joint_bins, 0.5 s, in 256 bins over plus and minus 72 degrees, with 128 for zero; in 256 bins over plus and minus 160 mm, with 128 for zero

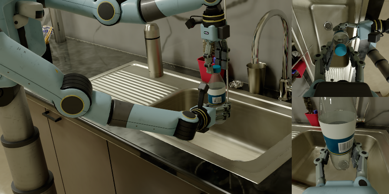R joints 39 -11 30 84 -48 72, 650 70 101, 50 84 -20, 86 -51 0, 49. L joints 68 -17 33 -6 -102 -32, 643 59 240, 0 0 -100, -72 -69 0, 40. Torso joints 579. Camera 542 -1125 698, -10 91 -41, 99 5 -11

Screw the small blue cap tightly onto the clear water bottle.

128 128 128 128 128 128 109 128 128 127 128 128 139 43 128
